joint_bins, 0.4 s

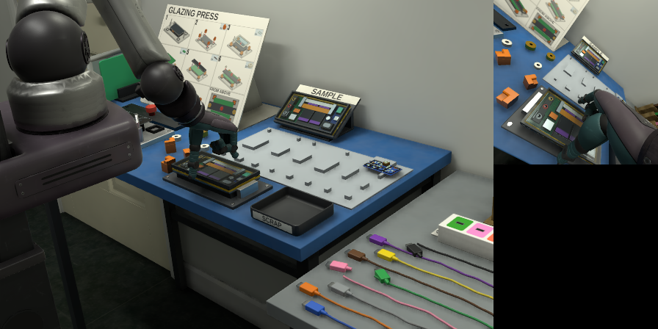R joints -55 60 -36 137 -13 -45 50, 392 94 44, 0 0 -100, 99 10 0, 72, tips 15 -13 123, 15 106 124, 6 44 74, -10 40 66, -21 39 59. Torso joints 762. Base. Camera -308 -952 617, 54 73 -42, 78 -63 -8

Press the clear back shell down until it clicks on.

143 119 126 111 112 137 130 192 128 128 128 128 128 128 128 128 128 128 128 128 128 128 128 128 128 128 128
